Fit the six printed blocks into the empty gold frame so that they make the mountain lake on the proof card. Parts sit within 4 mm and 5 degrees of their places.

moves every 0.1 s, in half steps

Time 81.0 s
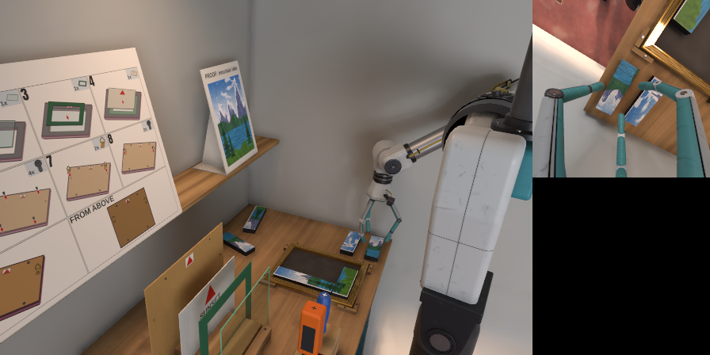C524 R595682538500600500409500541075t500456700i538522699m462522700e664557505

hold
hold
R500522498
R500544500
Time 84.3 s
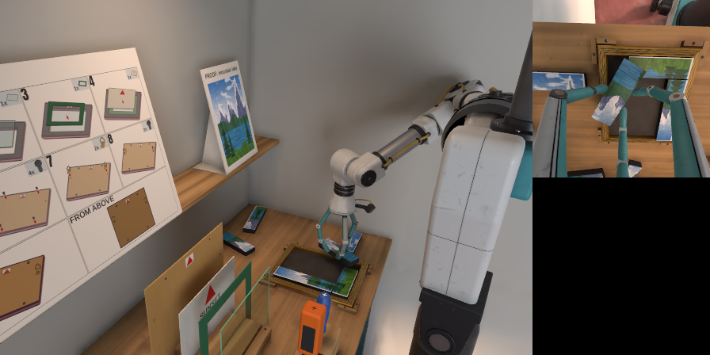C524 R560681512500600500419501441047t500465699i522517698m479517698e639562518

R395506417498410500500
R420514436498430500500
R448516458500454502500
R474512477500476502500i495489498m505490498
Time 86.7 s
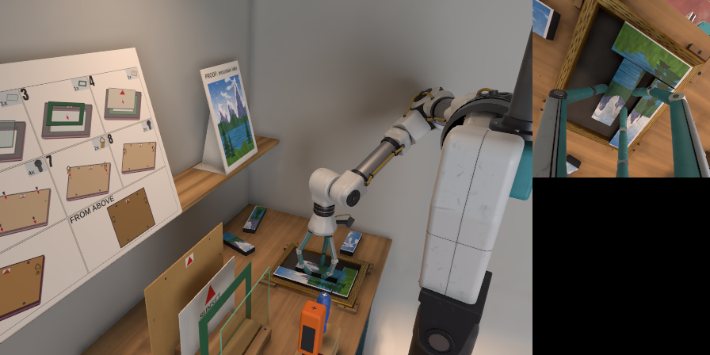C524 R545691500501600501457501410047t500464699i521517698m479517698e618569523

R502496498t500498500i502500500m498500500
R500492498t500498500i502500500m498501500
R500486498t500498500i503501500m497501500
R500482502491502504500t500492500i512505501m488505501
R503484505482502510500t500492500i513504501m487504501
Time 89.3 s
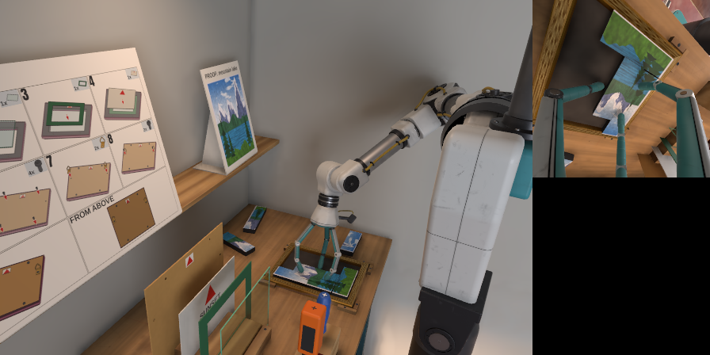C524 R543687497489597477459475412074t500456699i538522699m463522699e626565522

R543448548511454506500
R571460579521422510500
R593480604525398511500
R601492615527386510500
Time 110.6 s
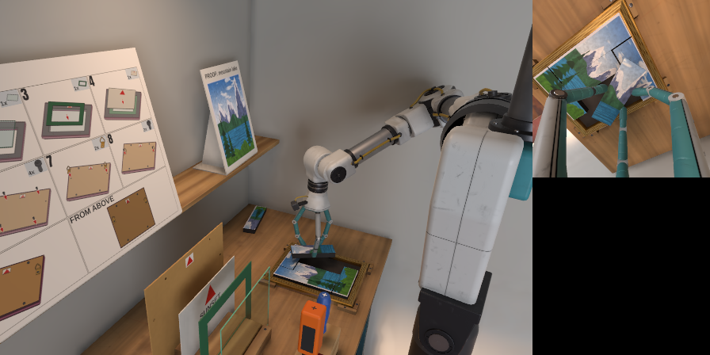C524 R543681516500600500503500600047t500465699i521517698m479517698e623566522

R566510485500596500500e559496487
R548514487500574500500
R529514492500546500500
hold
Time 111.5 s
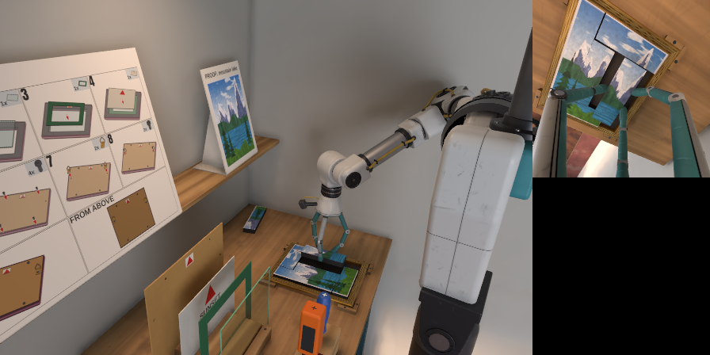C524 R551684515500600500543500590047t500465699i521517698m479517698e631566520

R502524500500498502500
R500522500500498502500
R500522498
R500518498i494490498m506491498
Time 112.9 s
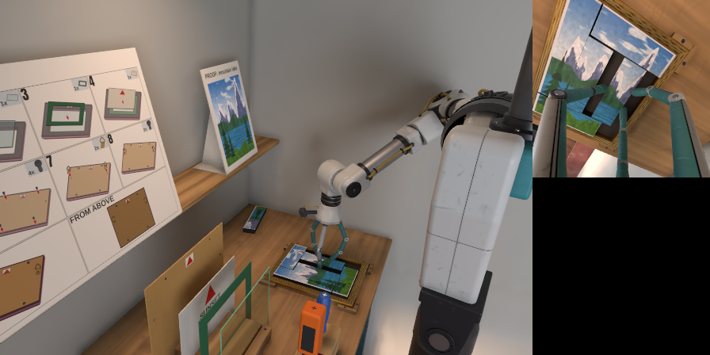C524 R551691515499600500542501591047t500464699i521517698m479517698e630569520

Ri501500500m499500500
R502496498t500499500i502501500m499501500
R501492496t500499500m498501500
R502486498498500500500t500498500i503501500m497501500
R502484502492502502500t500491500i512505500m488504500
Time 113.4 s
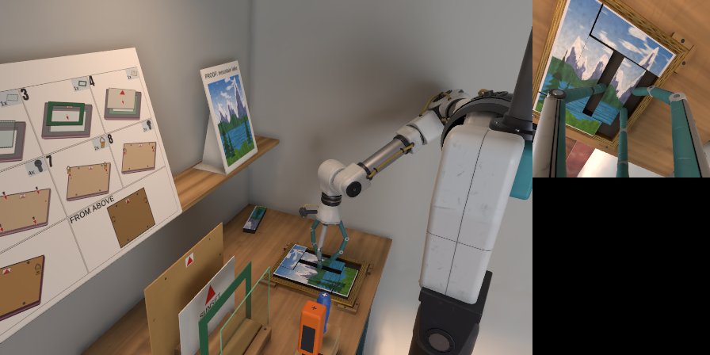C524 R551690515499600500542501591052t500462699i523518699m477518699e630569520

R506488507483502506500i513504501m487504501
R506494509475502510500t500495500m489503501
R506500509472502512500t500501500i505500500
R503502505472500512500t500503500m498500500
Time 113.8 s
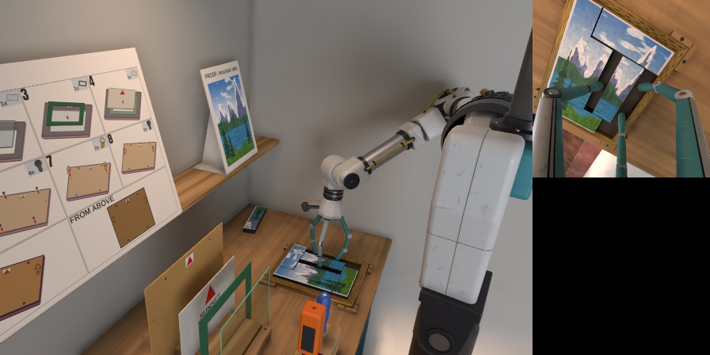C524 R552689516495599490543511590074t500454699i536522700m464522699e633567520

R502504502476500511500
R495502489483500508500i501500500m499500500
R491500477
R487498470
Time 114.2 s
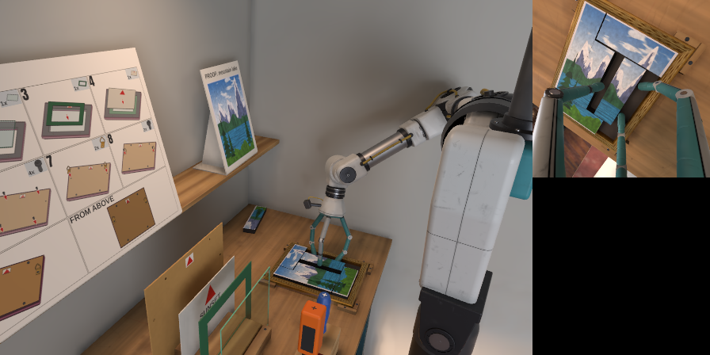C524 R551690515490597478542525587073t500456699i537522699m463522699e634567519

R487498470
R488498474
R491498479
hold
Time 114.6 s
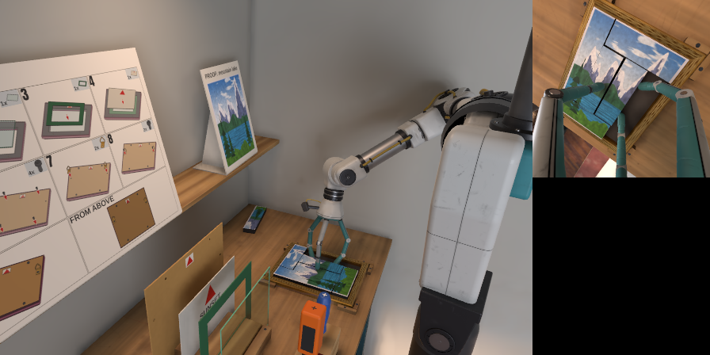C524 R549690511489597477542525587074t500457699i537522699m463522699e633567520

hold
hold
hold
R502496502
R506492507
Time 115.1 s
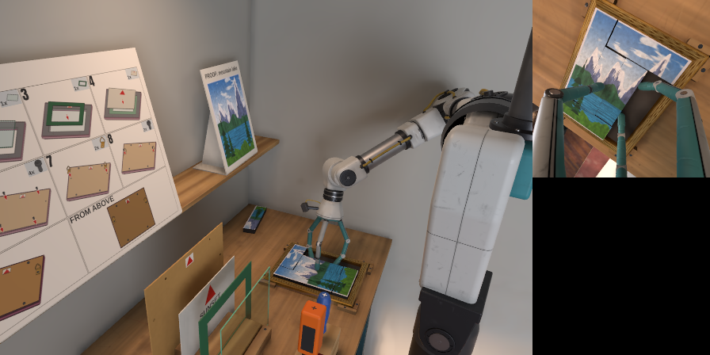C524 R549690510489597477542525587074t500457699i537522699m463522699e632568520

R504470509500498502500
R497448513503492503500
R470440539511470512500e504480501
R440448573523446521500e479482509
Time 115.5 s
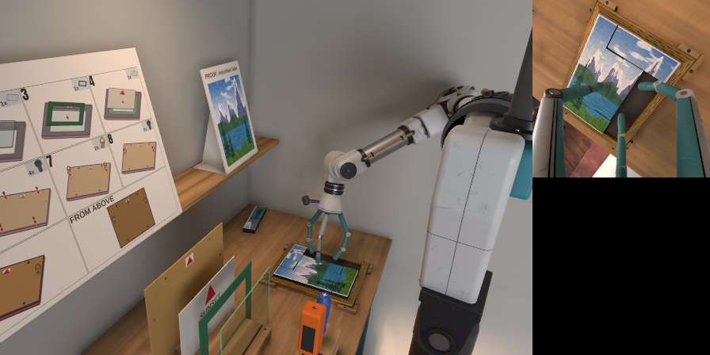C524 R549685512489597477540525588074t500457699i537522699m463522699e635565519

R417466605533424528500e456492514
R406482619537414529500
R405492624541410528500
R405496626544410525500
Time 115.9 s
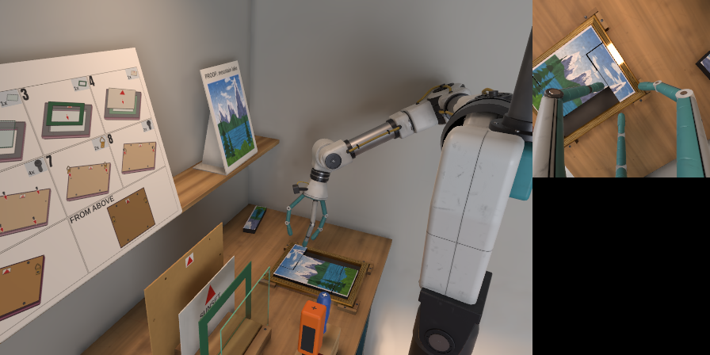C524 R533680532480597489491509599074t500457699i537522699m463522699e627565522

R405496626548410522500
R405498624551410519500
R403498624553410517500e421516505
R405498624554410513500e413518503
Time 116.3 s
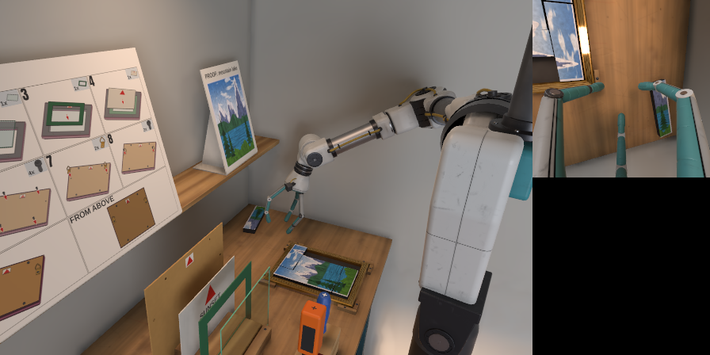C524 R519680552472596501449484585074t500457699i537522699m463522699e615568523

R405498624556412510500e409520498
R409498616557416506500e408526494
R424498599550430505500e420524491
R441496575542446503500
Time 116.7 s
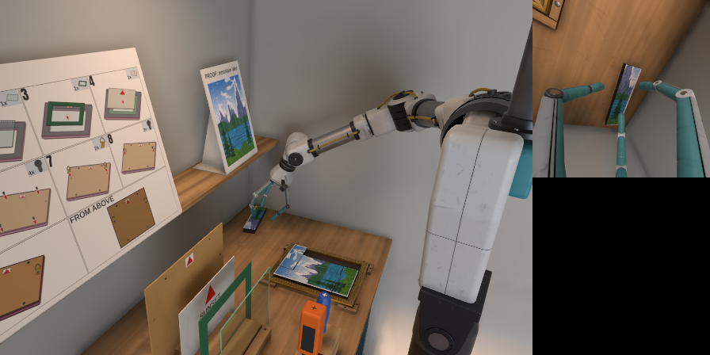C524 R501680575462591514417459537074t500457699i537522699m463522699e600571523

R465496545
R484496520515484501500
hold
hold
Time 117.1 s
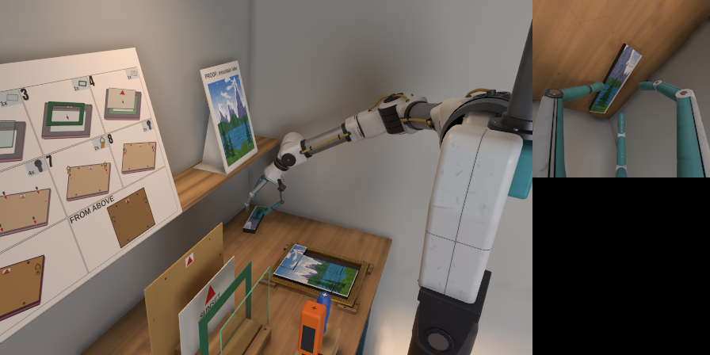C524 R496680582459589519413456520074t500457699i537522699m463522699e595573522

hold
hold
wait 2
R503494493
hold
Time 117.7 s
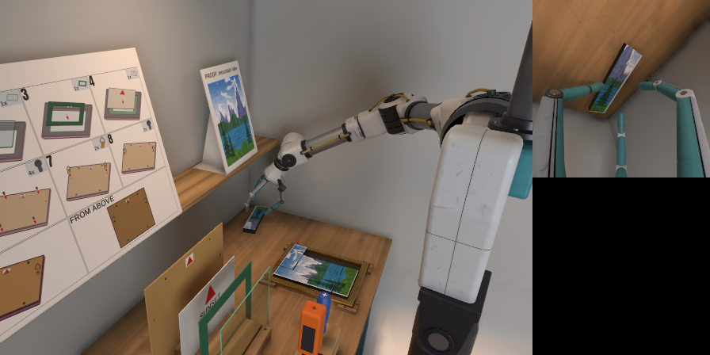C524 R496680581459589519413455520074t500457699i537522699m463522699e595573522

hold
hold
hold
Rt500504501i495497500m505497500
Rt500509499
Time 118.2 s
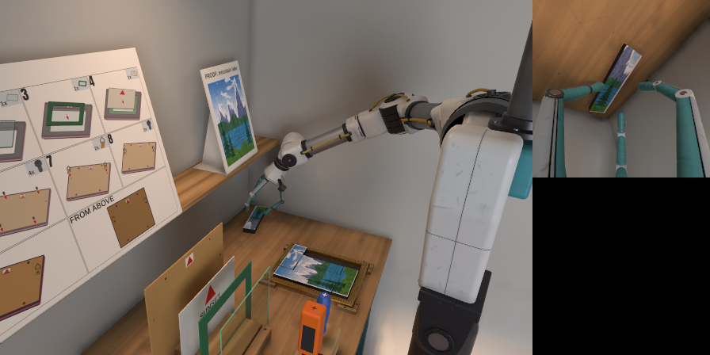C524 R496680581459589519413455520069t500459700i535521699m465521700e596572522

Rm505497500
Rt500509498i496497500m505497500
Rt500509498i496497500m505497500
Rt500508498i496497500m505497500
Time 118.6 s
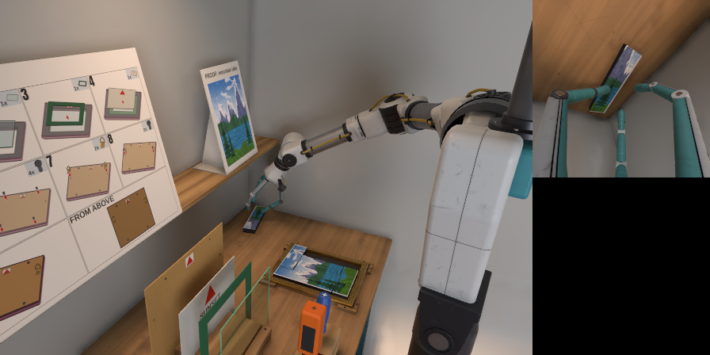C524 R496680581459589519413455520052t500471697i530517699m471517700e596572522

Rt500508498i495498500m505497500
Rt500508498i495498500m505497500
Rt500508498i495498500m505497500
Rt500508498i496497500m504497500
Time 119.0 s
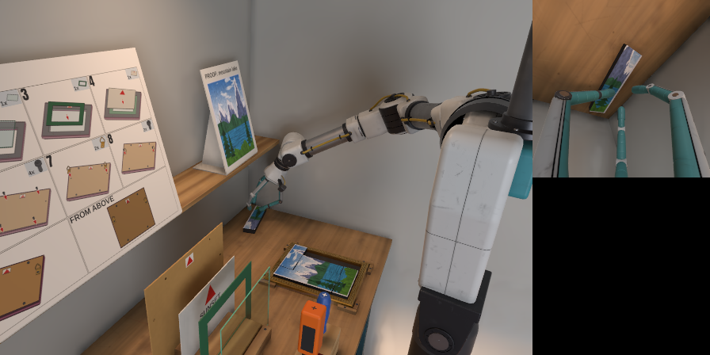C524 R496680581459589519413455520038t500480695i525515699m476514700e596572522

Rt500508497i496497500
Rt500508497
Rt500508497
Rt500507497
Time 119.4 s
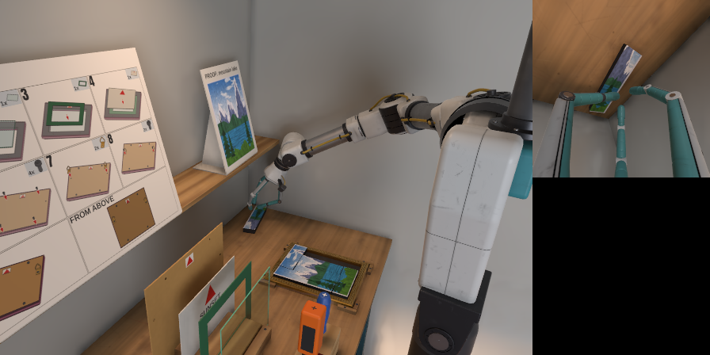C524 R496680581459589519413455520026t500491691i521512699m479512700e596572522

R493508497t500506498
R480528504500502500500t500506499
R471552508t500505499
R471566508t500505499
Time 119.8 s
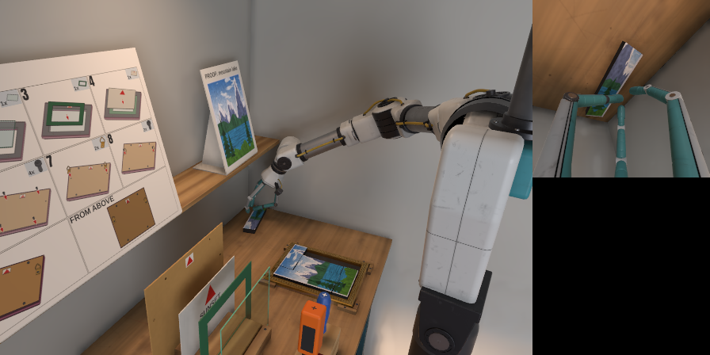C524 R493685583459589519413455521021t500499689i521512699m479512700e591575521

R480566504t500505498
R492552500t500505499
R503532497t500505499
R513514493t500505499
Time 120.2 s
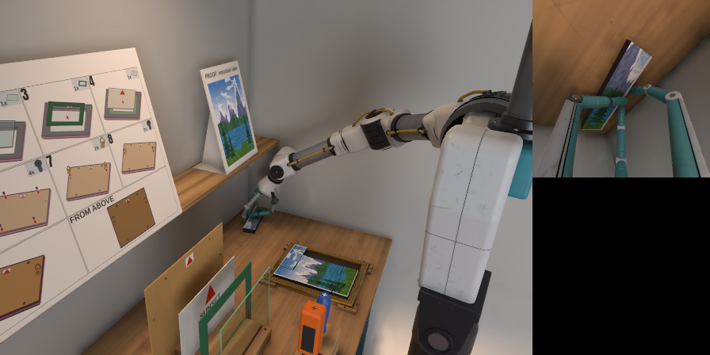C524 R491694584459589519413455521025t500507686i521512699m479512700e583583517

R525506490500500498500t500504500
R530500489t500503501
R544498486499500494500t500503501e531486512
R559496481496500493500t500503500e542480515
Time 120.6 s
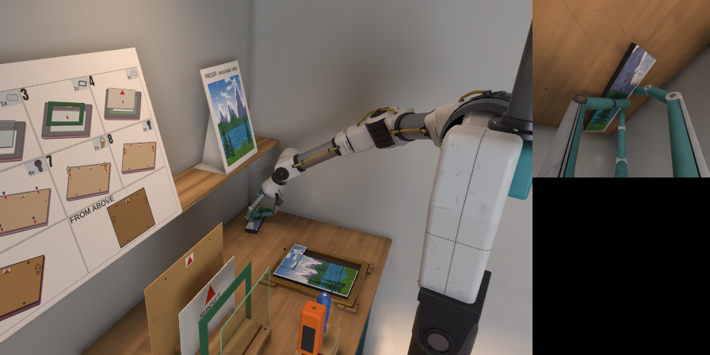C524 R496694582460590519412457521030t500513686i521513699m479513700e587582518

R572494476495500489500t500504499i500498500m500497499e547476518
R580492474493500485500t500506497i499497500m501496499
R582490474492500481500t500507496i499498500
R583492476491500479500t500506496i499500500m501500500
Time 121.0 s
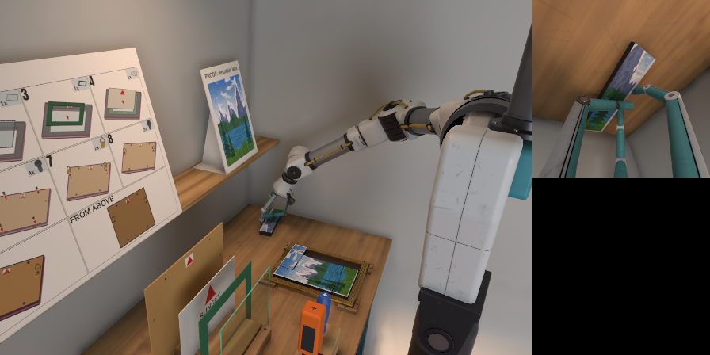C524 R508694579466593516410463522031t500520683i521511700m479510699e596577521

R575492477491500479500t500505497i500501500m500501500
R561492480492500481500t500505498m500502500
R542488485493500487500
R521482491t500504499
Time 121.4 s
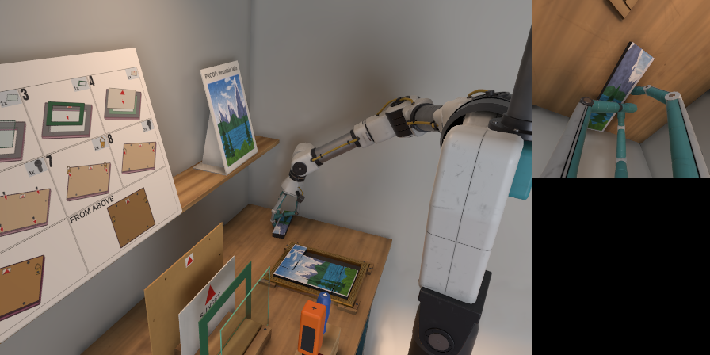C524 R519694576476596512406474524036t500526680i521512700m479512699e601574522

R507470494497500497500t500504498
R501456496t500505498
R501454496t500505498
R501466496t500504498
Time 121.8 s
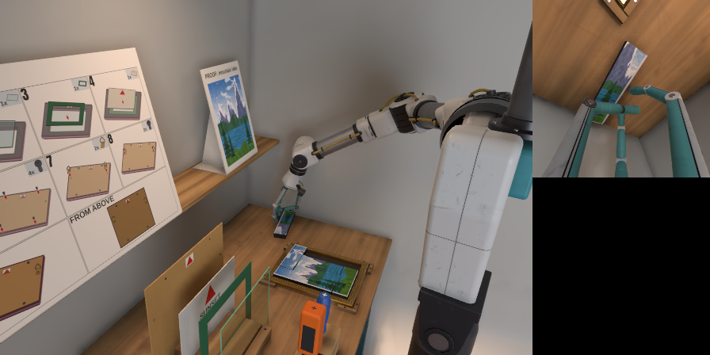C524 R520688576477597510406476524041t500532677i521512700m479512699e603572523

hold
hold
hold
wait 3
R500496498
